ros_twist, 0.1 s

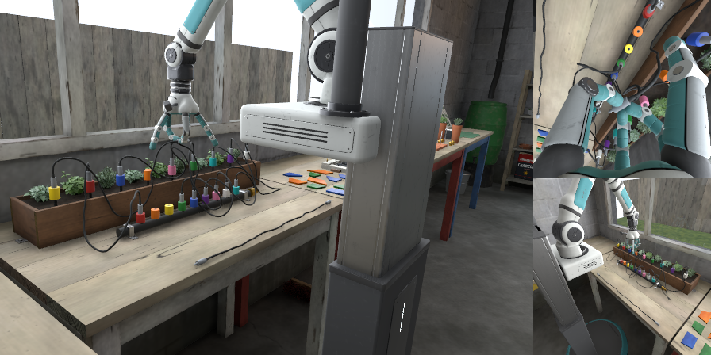R 539 54 240, 0 -1 -100, 91 -43 0, 9, tips 0 -12 132, 89 -29 145, 7 11 133, -7 11 133, -97 -31 142. Base. Camera -383 826 455, 59 -77 -25, -78 -62 5

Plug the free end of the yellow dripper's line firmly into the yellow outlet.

twist: {linear: {x: 0.202, y: 0.038, z: -0.049}, angular: {x: 0.00, y: 0.00, z: 0.12}}
gripper: {position: 0.000}
thumb: {thumb_x: 0.000, thumb_y: 0.000, thumb_z: 0.000}
index: {index_x: 0.000, index_y: 0.000, index_z: 0.000}
middle: {middle_x: 0.000, middle_y: 0.000, middle_z: 0.000}
ring: {ring_x: 0.000, ring_y: 0.000, ring_z: 0.000}
little: {little_x: 0.000, little_y: 0.000, little_z: 0.000}
cmd_vel: {linear: {x: 0.000, y: 0.000}, angular: {z: 0.00}}
